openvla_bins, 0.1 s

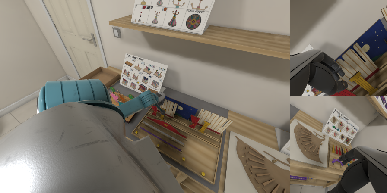R 483 428 158, 0 70 71, 87 -36 35, 96, tips 15 -12 123, 21 106 124, 4 106 125. L 96 55 735, 10 57 82, -51 73 -45, 12, tips 15 -33 124, 21 -60 125, 4 -61 125. Base. Head 60 45. Camera 1487, 0 -70 -71

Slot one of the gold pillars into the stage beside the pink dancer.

128 128 128 128 128 128 255 128 128 128 128 128 128 128 128 128 134 131 126 130 128 126 34 128 128 128 128 128 128 128 128 128 128 128 128 128 128
